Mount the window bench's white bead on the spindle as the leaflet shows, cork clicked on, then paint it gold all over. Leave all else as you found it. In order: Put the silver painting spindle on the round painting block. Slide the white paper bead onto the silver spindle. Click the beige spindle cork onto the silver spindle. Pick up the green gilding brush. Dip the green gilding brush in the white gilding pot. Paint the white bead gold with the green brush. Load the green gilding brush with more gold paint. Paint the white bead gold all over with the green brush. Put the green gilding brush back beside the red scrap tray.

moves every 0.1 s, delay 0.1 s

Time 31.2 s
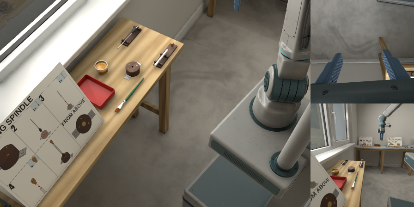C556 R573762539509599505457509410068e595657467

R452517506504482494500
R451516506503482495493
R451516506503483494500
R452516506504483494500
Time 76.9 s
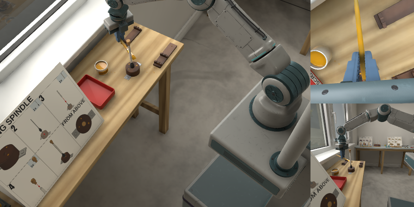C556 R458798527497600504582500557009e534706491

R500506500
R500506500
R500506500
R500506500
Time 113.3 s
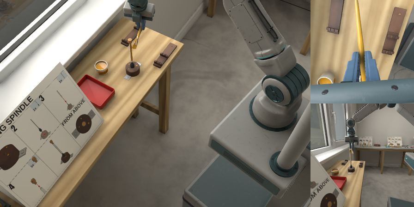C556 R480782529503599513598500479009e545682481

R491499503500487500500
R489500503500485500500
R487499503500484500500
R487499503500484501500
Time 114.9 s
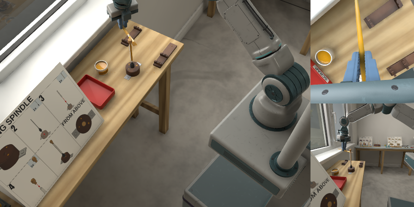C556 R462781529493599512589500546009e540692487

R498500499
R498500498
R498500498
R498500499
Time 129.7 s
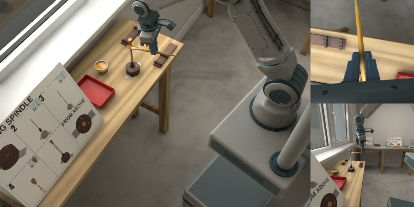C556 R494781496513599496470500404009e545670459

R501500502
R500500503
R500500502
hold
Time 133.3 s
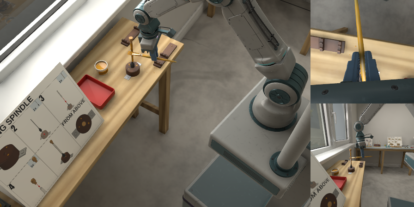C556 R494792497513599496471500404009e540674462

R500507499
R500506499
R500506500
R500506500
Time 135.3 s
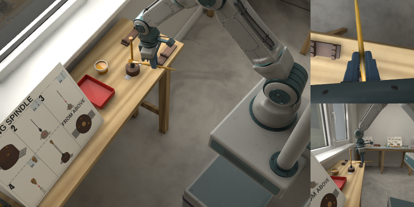C556 R494803496513599496471500404009e535680464

R500505500
R500505500
R501505500
R501504500
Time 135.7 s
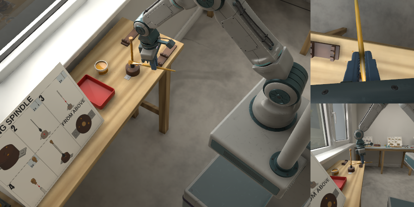C556 R494805496513599496471500404009e535681465

R501501500
R500498500
R500496500
hold
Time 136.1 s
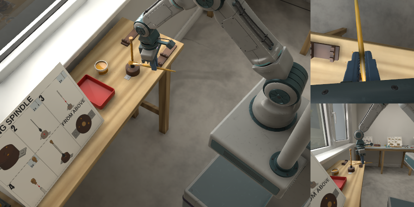C556 R494805496513599496471500404009e535681465

hold
R500502500
R500503500
R500503500
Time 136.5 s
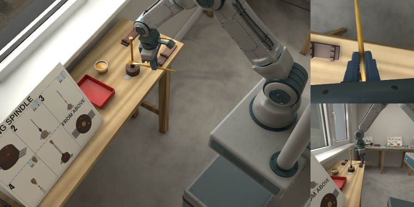C556 R494805496513599496471500404009e535681465

R500502500
R500501499
hold
R500500499
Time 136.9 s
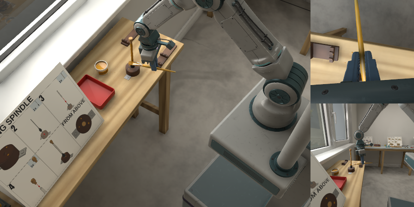C556 R494806496513599496471500404009e534681465

R500500499
R499500498
hold
R499500498
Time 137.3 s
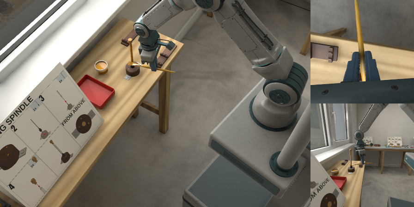C556 R494806495513599496471500404009e534681465

hold
hold
hold
R498495494500502500500
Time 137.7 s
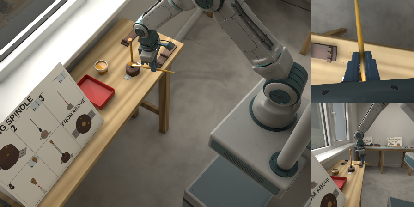C556 R494806495513599496471500404009e534681465

R495489487500504500500
R492480481500507500500
R490472479499509500500
R488468479496511499500
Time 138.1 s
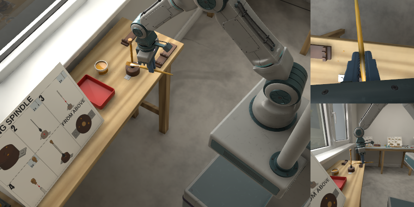C556 R491798488513599495461500408009e536677459

R485468481492512498500
R481471485490514499500
R478474490490516499500
R476479494490516499500
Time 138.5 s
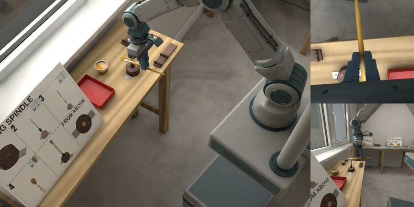C556 R483785481512597480443490418009e537675459

R475483497490516500500
R475485501490516500500
R476487503491517500500
R475490504491517500500
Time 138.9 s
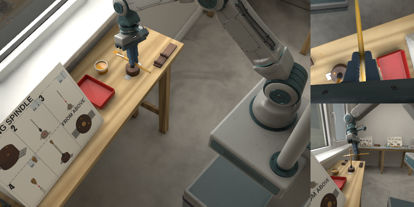C556 R472778481506593465425481436009e535680463

R476492505491517499500
R476493506491517499500
R476494507492517499500
R476495508492517499500
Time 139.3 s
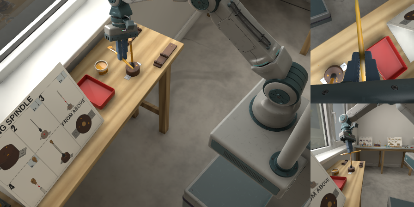C556 R461775483497588453412476460009e531687469

R477496508491517499500
R477498508491517499500
R478499508491517499500
R478500508491516499500
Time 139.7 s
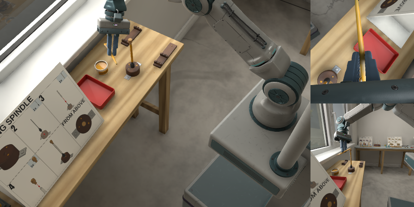C556 R451774487486582444404474487009e528694474

R479500508491516499500
R480501508491517498500
R481502507491517498500
R482503507491516498500
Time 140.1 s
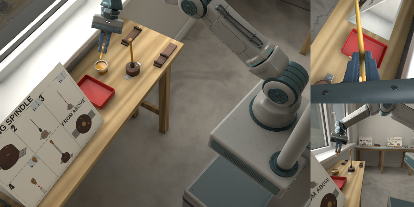C556 R443775490474574439404477514009e526702479

R483504508491516498500
R483504507491516499500
R484505506490516499500e498510504
R485506506490516499500
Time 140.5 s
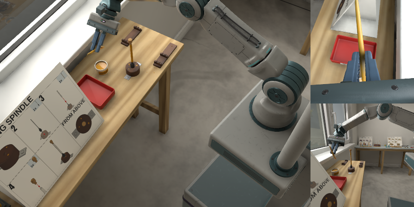C556 R435777493461566437409484539009e525707482

R485508505490516499500
R487509504489516499500
R489511504489516499500
R491514504489515499500
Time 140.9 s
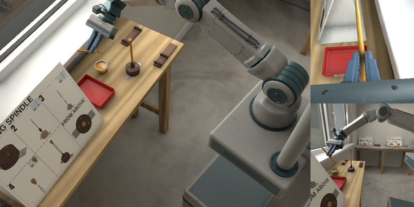C556 R430781495447557438421493561009e525710484

R492517503490514500500
R496522502494510500500
R499526501
R500526500499501500500
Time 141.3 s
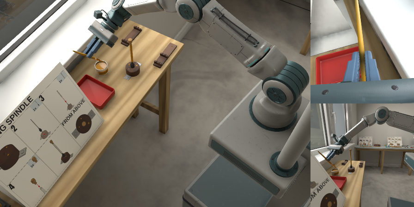C556 R428790496438552441431500572009e525715487

R500525500
R500515500
hold
hold
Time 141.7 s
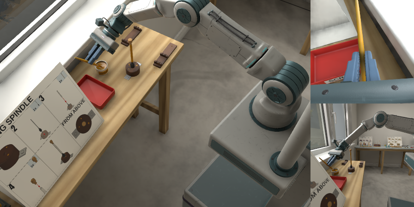C556 R427797496438551441431501572009e525719488

hold
hold
hold
hold
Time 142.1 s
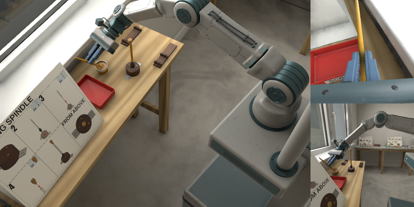C556 R427797496438551441431501572009e525719488

R500500500
hold
hold
hold
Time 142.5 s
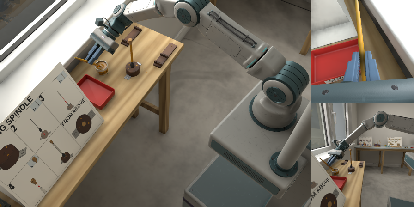C556 R427797496438551441431500572009e525719488

hold
hold
hold
hold
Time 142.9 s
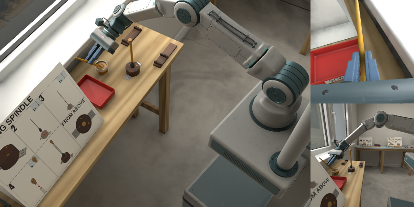C556 R427797496438551441431500572009e525719488

hold
hold
hold
hold
